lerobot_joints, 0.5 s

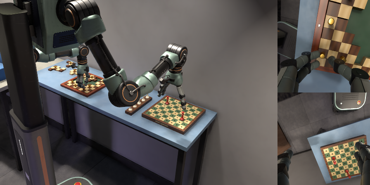R joints 6 31 106 33 -110 -81, 435 -371 235, 0 0 -100, 0 100 0, 126, tips 0 -75 146, 12 74 147, -12 74 147. L joints -13 11 99 11 -86 -154, 343 295 56, -1 0 -100, 91 42 -1, 16, tips 0 17 146, 12 -16 146, -12 -16 147. Torso joints 906. Base. Camera -430 -1140 919, 57 66 -49, 77 -64 3
{"right_j1.pos": 6.3, "right_j2.pos": 30.6, "right_j3.pos": 106.4, "right_j4.pos": 32.7, "right_j5.pos": -110.4, "right_j6.pos": -81.2, "right_grip.pos": 100, "right_thumb_x.pos": 0.0, "right_thumb_y.pos": -74.9, "right_thumb_z.pos": 145.6, "right_index_x.pos": 11.5, "right_index_y.pos": 73.6, "right_index_z.pos": 146.7, "right_middle_x.pos": -11.5, "right_middle_y.pos": 73.6, "right_middle_z.pos": 146.7, "left_j1.pos": -12.7, "left_j2.pos": 11.3, "left_j3.pos": 98.9, "left_j4.pos": 11.3, "left_j5.pos": -86.3, "left_j6.pos": -153.6, "left_grip.pos": 13, "left_thumb_x.pos": 0.0, "left_thumb_y.pos": 17.5, "left_thumb_z.pos": 145.7, "left_index_x.pos": 11.5, "left_index_y.pos": -15.7, "left_index_z.pos": 146.4, "left_middle_x.pos": -11.5, "left_middle_y.pos": -15.6, "left_middle_z.pos": 146.7, "t1.pos": 905.8, "forward.pos": 0.0, "left.pos": 0.0, "turn_left.pos": 0.0}

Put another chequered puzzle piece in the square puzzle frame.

{"right_j1.pos": 6.3, "right_j2.pos": 30.6, "right_j3.pos": 106.4, "right_j4.pos": 32.7, "right_j5.pos": -110.3, "right_j6.pos": -81.2, "right_grip.pos": 100, "right_thumb_x.pos": 0.0, "right_thumb_y.pos": -74.9, "right_thumb_z.pos": 145.6, "right_index_x.pos": 11.5, "right_index_y.pos": 73.6, "right_index_z.pos": 146.8, "right_middle_x.pos": -11.5, "right_middle_y.pos": 73.6, "right_middle_z.pos": 146.8, "left_j1.pos": -13.1, "left_j2.pos": 11.5, "left_j3.pos": 100.6, "left_j4.pos": 11.3, "left_j5.pos": -87.3, "left_j6.pos": -153.2, "left_grip.pos": 12, "left_thumb_x.pos": 0.0, "left_thumb_y.pos": 17.2, "left_thumb_z.pos": 145.4, "left_index_x.pos": 11.5, "left_index_y.pos": -15.8, "left_index_z.pos": 146.4, "left_middle_x.pos": -11.5, "left_middle_y.pos": -15.5, "left_middle_z.pos": 146.7, "t1.pos": 905.8, "forward.pos": 0.0, "left.pos": 0.0, "turn_left.pos": 0.0}
